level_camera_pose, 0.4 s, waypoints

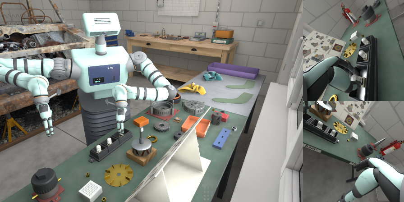R -466 493 732, -5 99 11, 43 12 -90, 81, tips 13 -10 103, 18 89 104, 3 90 105. L -151 553 796, 2 100 -4, -17 4 98, 11, tips 11 -29 104, 20 -52 105, 4 -53 105. Base. Camera 606, 1 43 90, 100 -1 0
R384623433495599511543512410081t500500500i500500500m500500500 L462638449502600496483504598011t500500500i500500500m500500500 B500500500

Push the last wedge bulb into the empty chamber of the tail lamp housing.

L462640449502600496483504598000t502478491i498512496m500510495
